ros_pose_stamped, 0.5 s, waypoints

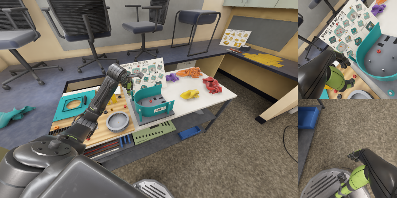R 141 -260 501, 16 70 -69, 54 -65 -53, 96, tips 15 -12 123, 21 106 124, 4 106 125, -13 107 122, -28 104 102. L 502 366 1003, 1 0 -100, -90 -44 -1, 37, tips 15 -21 124, 23 -73 125, 7 -73 125, -10 -40 66, -21 -39 60. Base. Head 25 44. Camera 94 36 1427, 65 31 -70, 43 -90 0
right_pose: {position: {x: 0.1413, y: -0.2598, z: 0.5006}, orientation: {x: -0.890, y: -0.235, z: -0.183, w: 0.346}}
right_gripper: {position: 0.0960}
right_thumb: {thumb_x: 0.0150, thumb_y: -0.0121, thumb_z: 0.1230}
right_index: {index_x: 0.0211, index_y: 0.1057, index_z: 0.1242}
right_middle: {middle_x: 0.0040, middle_y: 0.1064, middle_z: 0.1253}
right_ring: {ring_x: -0.0125, ring_y: 0.1068, ring_z: 0.1216}
right_little: {little_x: -0.0281, little_y: 0.1044, little_z: 0.1022}
left_pose: {position: {x: 0.5021, y: 0.3662, z: 1.0030}, orientation: {x: -0.848, y: 0.530, z: -0.005, w: 0.002}}
left_gripper: {position: 0.0372}
left_thumb: {thumb_x: 0.0148, thumb_y: -0.0207, thumb_z: 0.1241}
left_index: {index_x: 0.0233, index_y: -0.0727, index_z: 0.1248}
left_middle: {middle_x: 0.0065, middle_y: -0.0730, middle_z: 0.1253}
left_ring: {ring_x: -0.0097, ring_y: -0.0401, ring_z: 0.0657}
left_little: {little_x: -0.0212, little_y: -0.0391, little_z: 0.0595}
base: {forward: 0.0000, left: 0.0000, turn_left: 0.000}
head: {pan: 0.444, tilt: 0.771}

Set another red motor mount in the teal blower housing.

right_pose: {position: {x: 0.1407, y: -0.2597, z: 0.5009}, orientation: {x: -0.890, y: -0.235, z: -0.183, w: 0.346}}
right_thumb: {thumb_x: 0.0149, thumb_y: -0.0120, thumb_z: 0.1231}
right_index: {index_x: 0.0211, index_y: 0.1056, index_z: 0.1243}
right_middle: {middle_x: 0.0039, middle_y: 0.1063, middle_z: 0.1253}
right_ring: {ring_x: -0.0126, ring_y: 0.1067, ring_z: 0.1216}
right_little: {little_x: -0.0282, little_y: 0.1043, little_z: 0.1022}
left_pose: {position: {x: 0.3336, y: 0.4451, z: 0.9411}, orientation: {x: -0.827, y: 0.562, z: -0.004, w: 0.002}}
left_gripper: {position: 0.0368}
left_thumb: {thumb_x: 0.0149, thumb_y: -0.0211, thumb_z: 0.1241}
left_index: {index_x: 0.0234, index_y: -0.0733, index_z: 0.1249}
left_middle: {middle_x: 0.0065, middle_y: -0.0727, middle_z: 0.1253}
left_ring: {ring_x: -0.0098, ring_y: -0.0404, ring_z: 0.0659}
left_little: {little_x: -0.0209, little_y: -0.0391, little_z: 0.0596}
base: {forward: 0.0000, left: -0.0002, turn_left: 0.000}
